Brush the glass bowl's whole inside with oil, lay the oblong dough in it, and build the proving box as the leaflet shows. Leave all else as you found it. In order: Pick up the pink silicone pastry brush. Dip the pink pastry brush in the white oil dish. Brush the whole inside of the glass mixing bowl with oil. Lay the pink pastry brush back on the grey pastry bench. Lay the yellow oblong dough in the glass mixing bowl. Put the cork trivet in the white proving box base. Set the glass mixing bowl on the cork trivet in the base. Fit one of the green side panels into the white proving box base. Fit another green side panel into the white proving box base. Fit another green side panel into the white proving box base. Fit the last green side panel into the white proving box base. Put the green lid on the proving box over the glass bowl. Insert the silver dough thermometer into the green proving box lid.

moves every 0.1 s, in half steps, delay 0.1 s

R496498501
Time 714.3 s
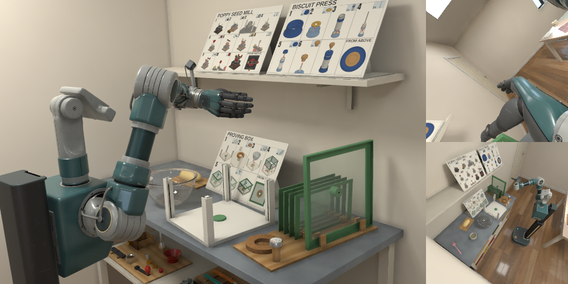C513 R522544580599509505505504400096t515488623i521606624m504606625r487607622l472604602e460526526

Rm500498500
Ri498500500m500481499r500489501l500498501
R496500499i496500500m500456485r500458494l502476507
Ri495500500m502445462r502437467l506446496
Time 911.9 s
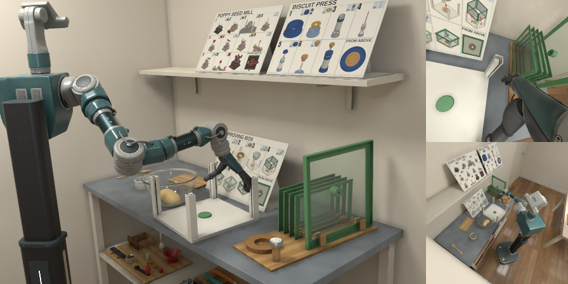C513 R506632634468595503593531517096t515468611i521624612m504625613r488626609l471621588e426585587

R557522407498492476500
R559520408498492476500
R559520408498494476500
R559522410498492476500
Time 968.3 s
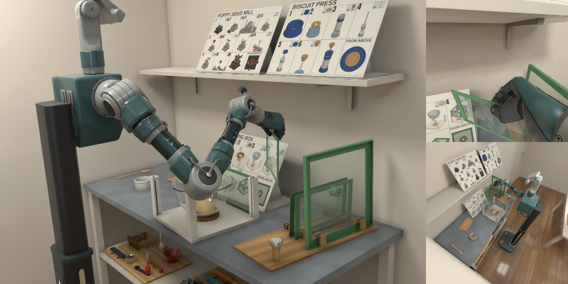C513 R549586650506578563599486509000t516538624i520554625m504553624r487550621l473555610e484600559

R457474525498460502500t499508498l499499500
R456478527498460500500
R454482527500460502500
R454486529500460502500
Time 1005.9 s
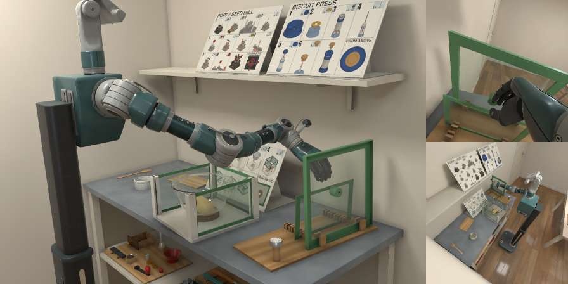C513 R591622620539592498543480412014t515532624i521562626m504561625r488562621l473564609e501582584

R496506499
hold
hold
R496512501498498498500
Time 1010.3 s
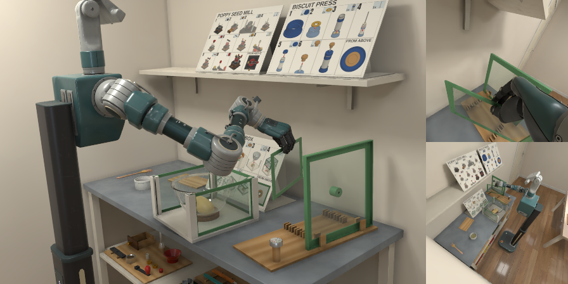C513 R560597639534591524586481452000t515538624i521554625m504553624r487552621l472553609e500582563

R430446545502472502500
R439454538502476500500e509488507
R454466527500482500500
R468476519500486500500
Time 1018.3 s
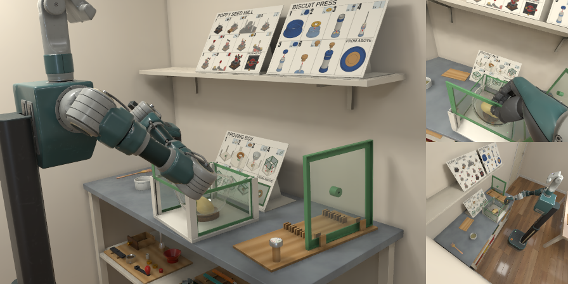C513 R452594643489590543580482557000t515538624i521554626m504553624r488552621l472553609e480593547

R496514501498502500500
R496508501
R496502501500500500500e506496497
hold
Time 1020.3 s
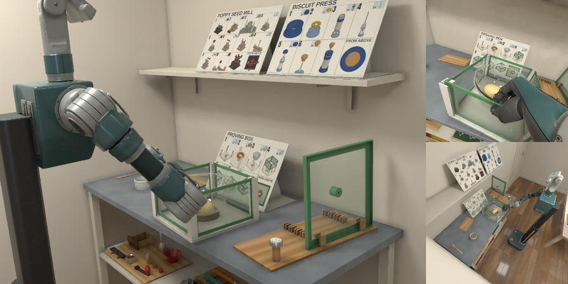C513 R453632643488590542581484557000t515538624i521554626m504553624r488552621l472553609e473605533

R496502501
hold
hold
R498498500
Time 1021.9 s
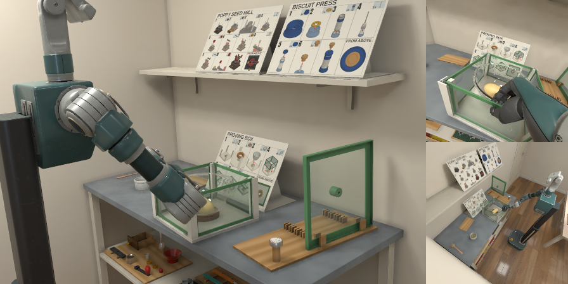C513 R453633643488590542581484557004t515536625i521555626m504554624r488553621l472554609e472605533

Rt500496500i500506500m500506501r500507500l500507500
Rt500497500r500506501l500508500
hold
Rr499502501
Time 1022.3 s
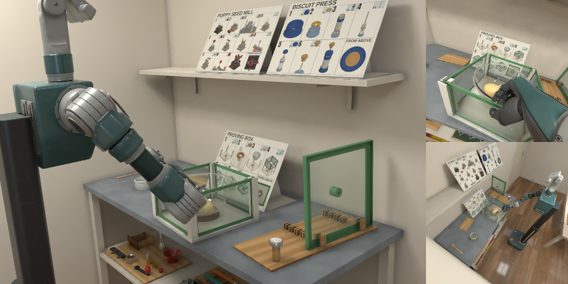C513 R453633643488590542581484557014t515532625i521561626m504560625r488560621l473562609e472605533

Rm500501500
hold
hold
R496490501e509492503
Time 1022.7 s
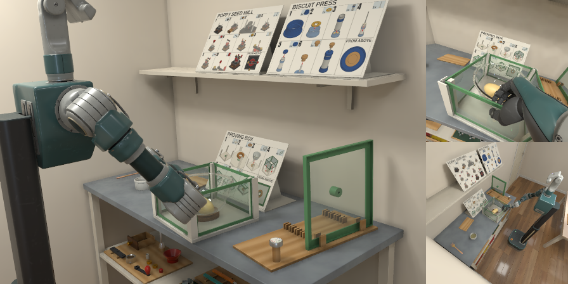C513 R453633643488590542581484557015t515532625i521562626m504561625r487561622l473564609e472605533

R496478501
R496464501
R496458499
R498462500
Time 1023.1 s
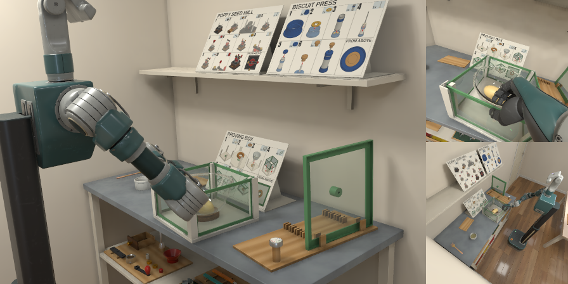C513 R453628643488590542581484557015t515532625i521562626m504561625r487561622l473564609e474603534

R498472500
R496484501
hold
hold
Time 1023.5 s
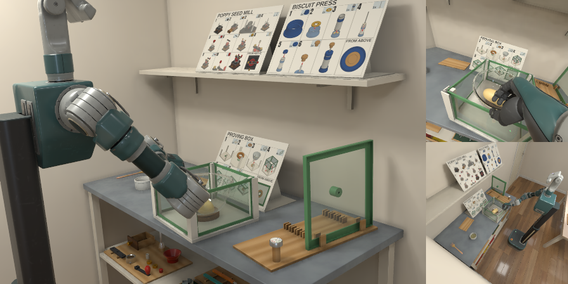C513 R453623643488590542581484557015t515532625i521562626m504561625r487561622l473564609e475602535

hold
hold
hold
R498502500
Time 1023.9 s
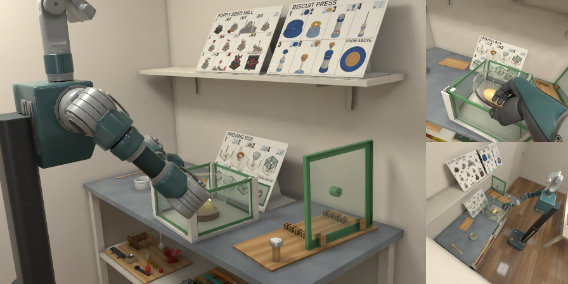C513 R453623643488590542581484557015t515532625i521562626m504561625r487561622l473564609e475602536

hold
hold
R496500501
hold
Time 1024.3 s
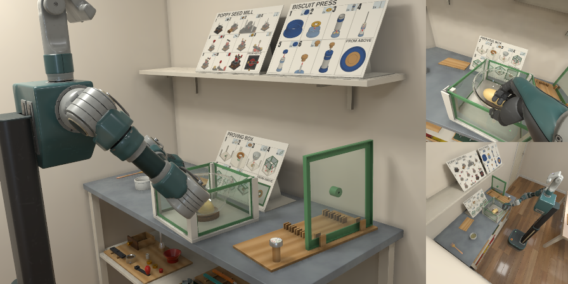C513 R453623643488590542581484557015t515532625i521562626m504561625r487561622l473564609e475602535

hold
Rt500496501i500506501m500503501r500500499
Rt499482503i501521503m500514503r501490492l501495499
Rt500467501i502531501m501530502r502480474l506480487
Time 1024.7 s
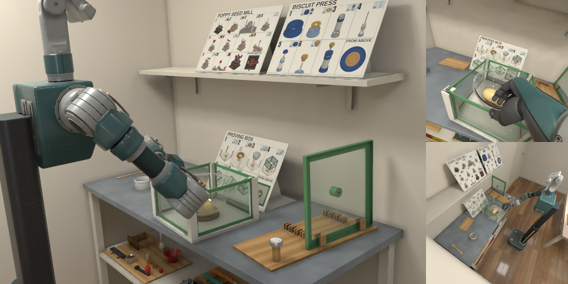C513 R453623643488590542581484557020t515530625i521566627m504563626r487561621l473564609e474602535

Rt500463497i502531498m502533500r502481459l507476471
Rt501473495i501524495m502529497r501492459l504483457
Rt500486497i501513497r500499474l501495467
Rm501508498r501500488
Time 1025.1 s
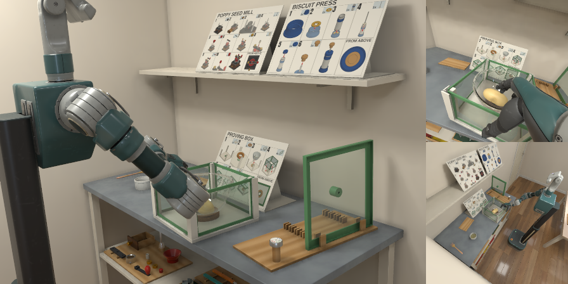C513 R453623643488590542581484557096t515491624i523603625m506601626r490540574l479538570e474602536

Rt500499500r501500495l500501496
Rl500500498
R498498498t500503501i500494501m500497500r500500499
R509496495495500497500t500508501i500488501m500491500l500500499
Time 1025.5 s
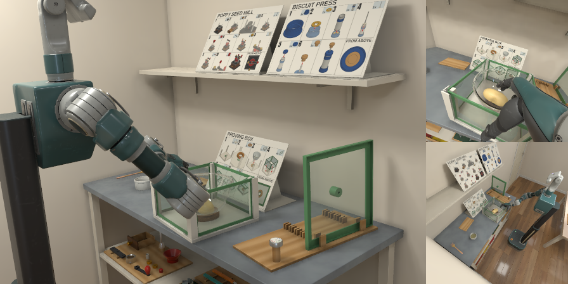C513 R453623643488590542581484557096t515488623i524606624m506606625r490540566l479539560e474602536

R525492488491500491500t500511501i500486500m500487500e522482499
R547488479486500486500t500512500i500488500m500487500e534470495
R564484470481502483500t500511500i500488500m500488500e539464492
R579480462474504478500t500512500i500494500m500488500e541458490
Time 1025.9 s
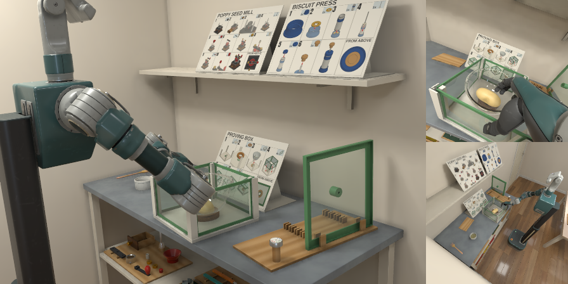C513 R460622639494593535580483558074t515501624i524588625m506591625r490540566l479539560e478599535

R587478459472502476500t500507500i500495500m500495500e541454490
R591476458470502474500t500505500m500496500e543450488
R593478458470504474500m500499500e538452486
R593480458470504474500t500506500i500496500m500496500r500500498l500501498e534452487
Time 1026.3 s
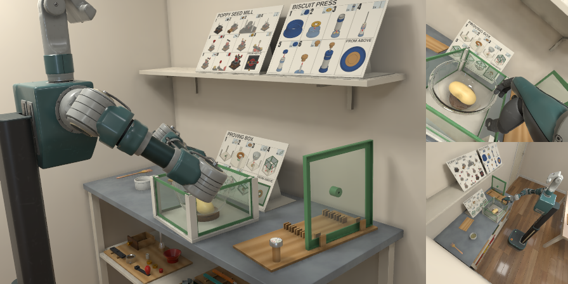C513 R480617630511598516578481560057t515510624i524582625m506583625r490540566l479539560e487590532

R595484457468504475500t500501500i500499500m500499500r499500500l501500500
R595486459468504475500r500500501
R595486459468504476500t500499500i500502500r500500501l500500501
R593490462468504478500i500501500
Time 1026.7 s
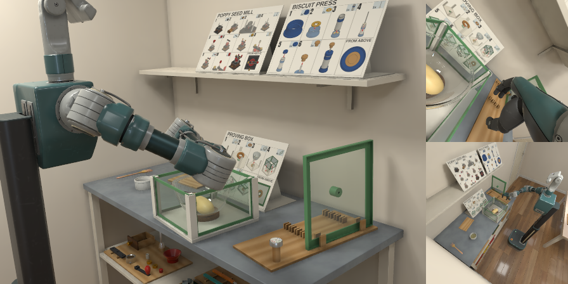C513 R501614620529596494576481562053t515512624i524580625m506581625r490540566l479539560e493581529

R595492461466504479500e521460491
R597494461466504479500e518462495
R597494461466506479500e514468496
R595498461466506479500e510474500
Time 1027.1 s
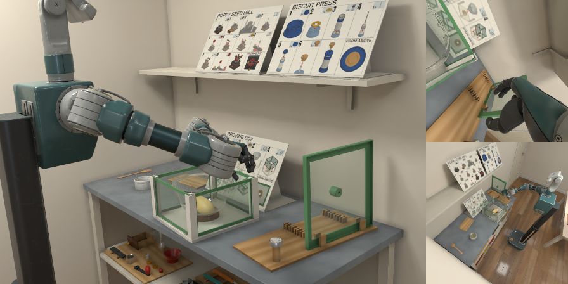C513 R522612610541586470576486564054t515512624i524581625m506581625r490540566l478539560e497573527

R596498463467506481500e509478505
R586500467471504482500e507482505
R572498471475504484500e505486505
R553500478480502489500e503490506
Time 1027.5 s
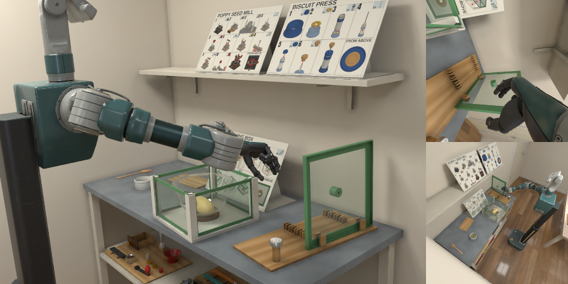C513 R542612602550571451577490564054t515512624i524581625m506581625r490540566l478539560e499569528

R534498487487502492500
R515498494
hold
hold
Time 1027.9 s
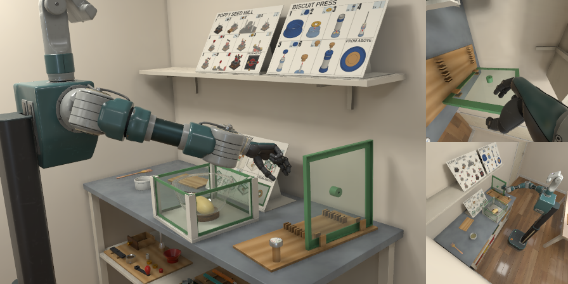C513 R549611599552565444577492563054t515512624i524581625m506581625r490540566l478539560e499567529

hold
hold
hold
B505500500
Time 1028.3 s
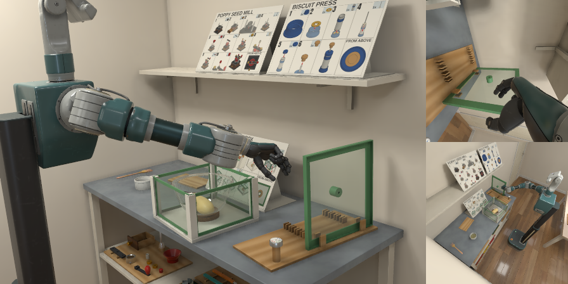C513 R549612599552565445577492563054t515512624i524581625m506581625r490540566l478539560e499567529

B514500499
B526499499
B535499499
B542498499
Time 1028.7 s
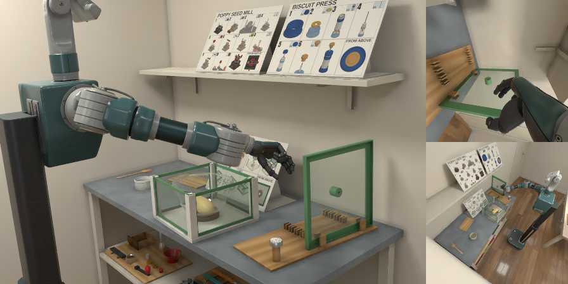C513 R554611602552565445577492563054t515512624i524581625m506581625r490540566l478539560e503567532

B545498498
B546498498
B544499498
B540499498
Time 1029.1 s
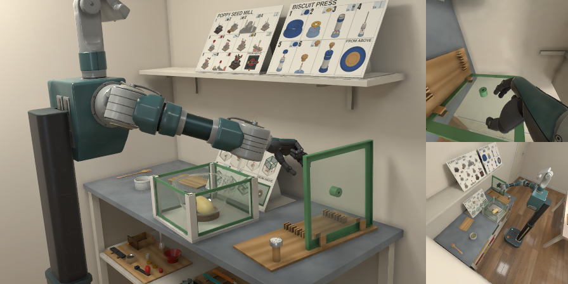C513 R570612613552565444577492563054t515512624i524581625m506581625r490540566l478539560e518567542

B533499498
B525499499
B514500500
hold
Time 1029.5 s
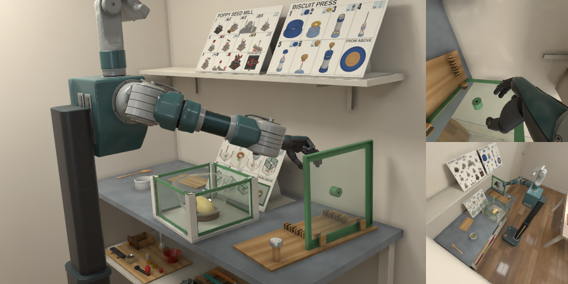C513 R581612620552565444578492562054t515512624i524581625m506581625r490540566l478539560e530567549

hold
hold
hold
hold
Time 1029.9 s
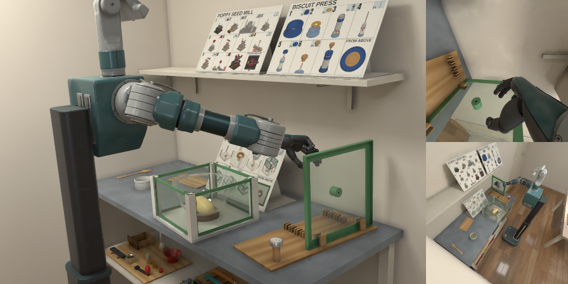C513 R580611620552565444578492562054t515512624i524581625m506581625r490540566l478539560e531567550

hold
hold
hold
hold
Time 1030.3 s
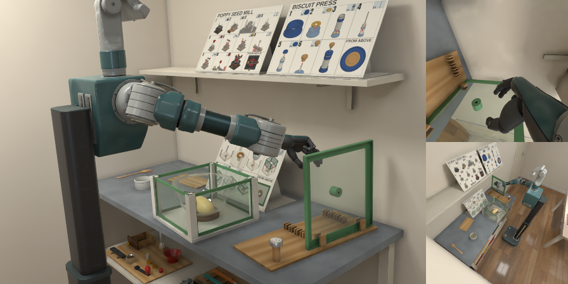C513 R581612620552565444578492563054t515512624i524581625m506581625r490540566l478539560e530567550

hold
R500500502495502497500
R505502503491502493500
R511504506484504488500
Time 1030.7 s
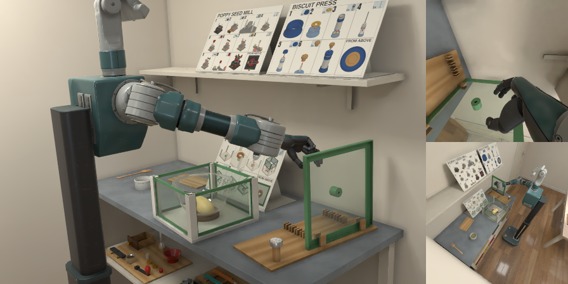C513 R581612620552563442578492562054t515512624i524581625m506581625r490540566l478539560e530567551

R517506508480506485500
R520510511475506484500
R522512509471508482500
R521514507467510483500
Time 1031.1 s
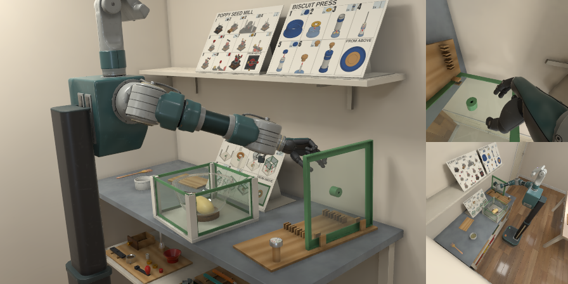C513 R585613621555548432580494560054t515512624i524581625m506581625r490540566l478539560e529568559

R521516505465510485500
R518520501468510487500
R518524499472510488500
R513538494480506491500
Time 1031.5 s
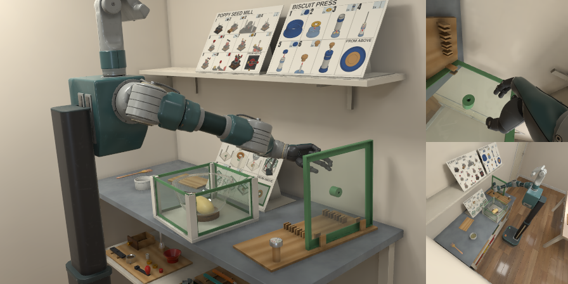C513 R590616622553524419584499554054t515512624i524581625m506581625r490540566l478539560e524571572

R509552491489502496500
R504550489
R501536492
R497516496
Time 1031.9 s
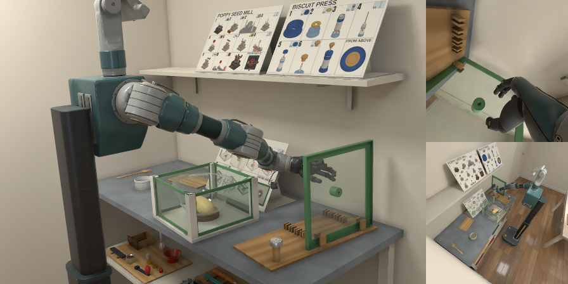C513 R593625620552517416585501552054t515512624i524581625m506581625r490540566l478539560e518577580

R496506499500500500500
hold
hold
hold
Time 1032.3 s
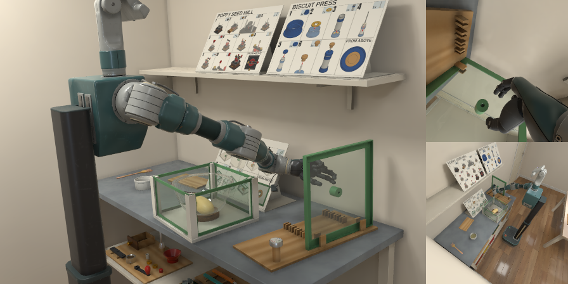C513 R593627619552517416585501552054t515512624i524581625m506581625r490540566l478539560e517578581

hold
R496496499
R496494499
hold
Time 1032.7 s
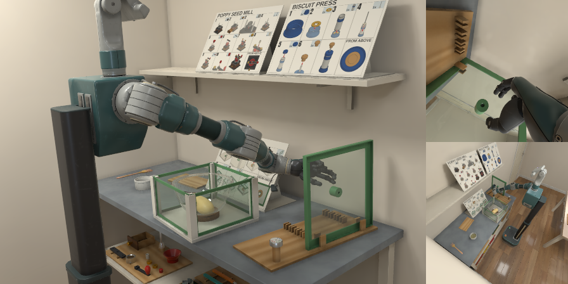C513 R593627619552517416585501553054t515512624i524581625m506581625r490540566l478539560e517578580

hold
hold
R500508490
R505518479
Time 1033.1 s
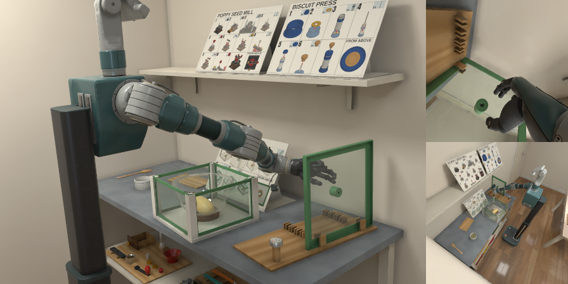C513 R593627619552517416585501553054t515512624i524581625m506581625r490540566l478539560e517578580

R508522473
R510518472
R508514474
R509508476
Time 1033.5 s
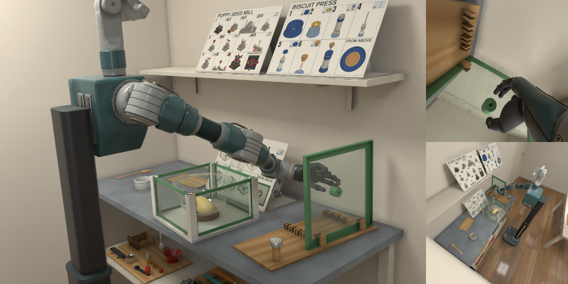C513 R595631614552517416585501552054t515512624i524581625m506581625r490540566l478539560e518579578

R509502478e507498495
R509500482e506494497
R504498489
hold
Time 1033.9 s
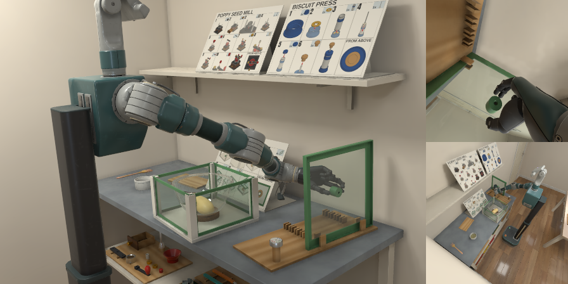C513 R598632610552517416585501553054t515512624i524581625m506581625r490540566l478539560e519579575

hold
hold
Rt500505500i500495500m500495500
hold
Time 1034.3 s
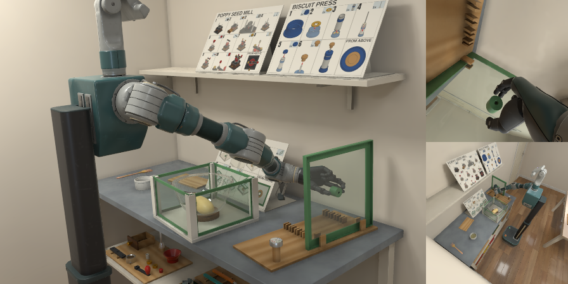C513 R598632610552517416585501553053t515513624i524581625m506581625r490540566l478539560e519579574

Rt500505500i500495500m500495500
Rt500504500i500495500m500495500
Rt500504500i500495500m500495500
Rt500504500i500495500m500495500
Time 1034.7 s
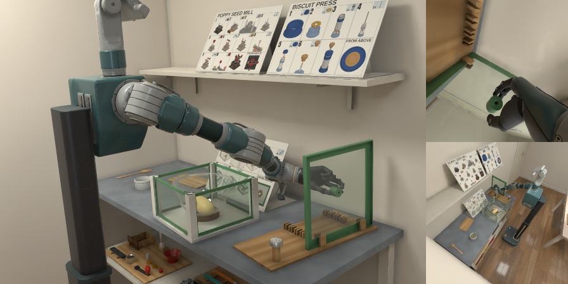C513 R598632610552517416585501553040t515519624i524574625m506574625r490540566l478539560e519579574

Rt500504500i500495500m500495500
Rt500504500i500495500m500495500
Rt500504500i500499500m500495500
Rt500504500m501500500
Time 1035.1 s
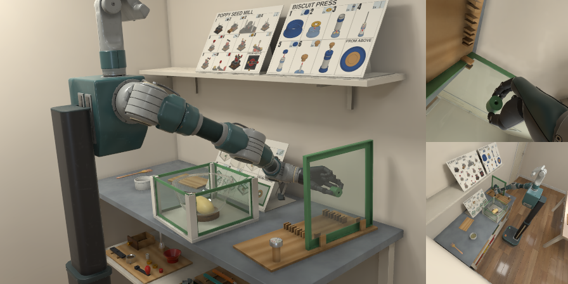C513 R598632610552517416585501553030t515523624i524569626m506568625r490540566l478539560e519579575

Rt500505500i500501500m500501500
Rt500503499i499497499m500497499
Rt500508498i499493499m499493498r500501498l501500498
Rt501511497i499491498m500491497r500500497l501500497
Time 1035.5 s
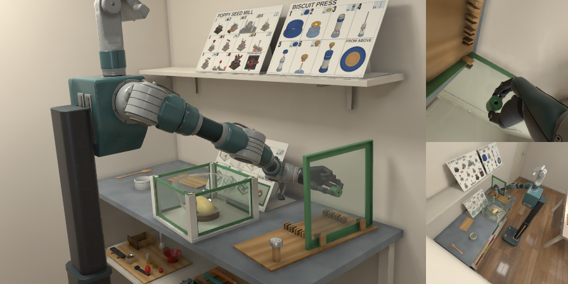C513 R598632610552517416585501553028t515526624i524570625m506568625r490540566l478539560e519579574

Rt501512497r500500497
Rr500500497l501500497
Rr500500497
Rt501514496i499492498r500500497l500500498
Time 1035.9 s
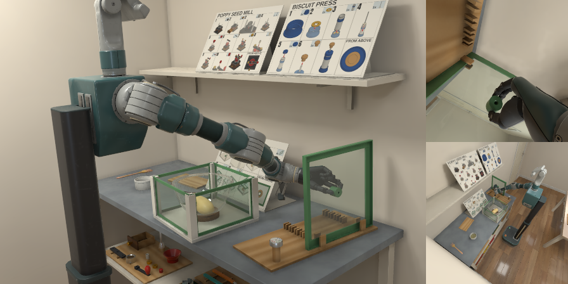C513 R598632610552517416585501553026t515526624i524568625m506566625r490540562l479539556e519579575

Rt501516496i499491498m499492498r500500497l500500498
R496494499t501518495i499490498m499491497l500500498
R496486499t501517495r500501497l500501498
R496476499t500511497i499492498m500494498l500501498
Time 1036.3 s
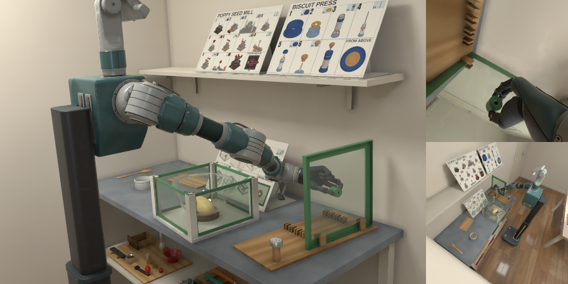C513 R598632610552517416585501553025t516527624i524568626m506566625r490540559l479540553e519579574

R496472501t499512497
R496476501t498514496i498491497m500495498r499501499l500501499
R496484501t499516495i498490497m500494497l500501499
Rt499517495i498489497r500501499
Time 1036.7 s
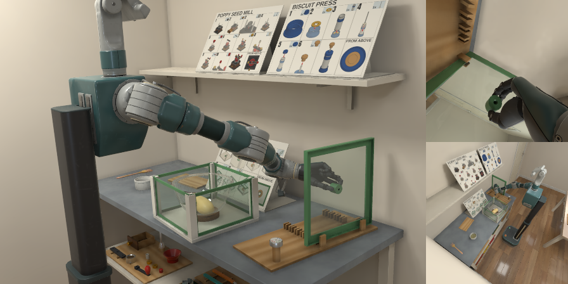C513 R598628609552517416585501553025t517527624i524568625m506564625r490541557l478541552e522577572

Rr500502499
hold
R496490501
R496482501
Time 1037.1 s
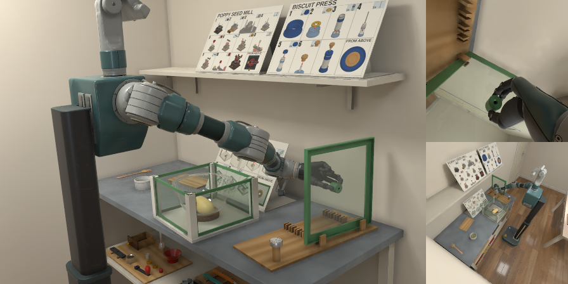C513 R598628609552517416585501553024t517527624i524568625m506564624r490543556l478541551e522577572

R496470501498502498500
R494462501495500497500
R496454501495500497500
R496450501495500497500
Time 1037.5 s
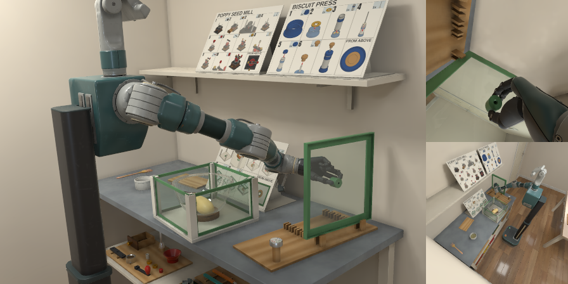C513 R598622610552515416585501553024t516527624i525568625m506564624r490543556l478541551e523575570

R496454501495500497500t498517495m500494498
R496464499495500497500
R496476499
R496488501498500498500
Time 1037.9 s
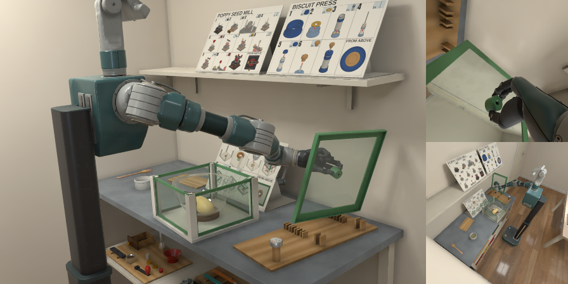C513 R598614610552511415585501553023t515528624i525568625m506564624r490543556l478541551e526571568

hold
hold
hold
R488490502503498504500
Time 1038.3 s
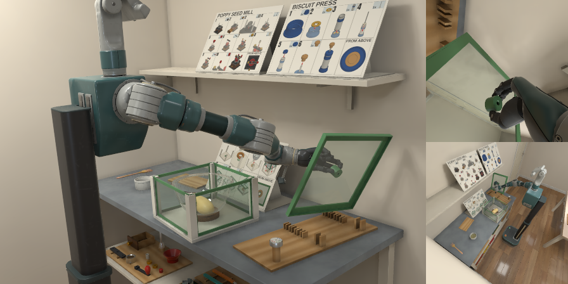C513 R598614610552511415585501553023t514528624i525568625m506564625r490543556l478541551e526571568

R481482507505496507500
R470470513510494515500
R458462518513490520500t501516495e518472473
R451454524518488524500e519466467
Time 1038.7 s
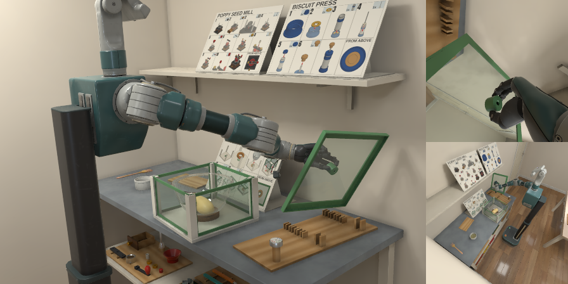C513 R594610612554520418583504556023t514528624i525568625m506564625r490543556l478541551e528569564

R445450526518486528500e517468467
R443446527521486529500e514474472
R443446527521486529500e512474472
R441450527521486529500
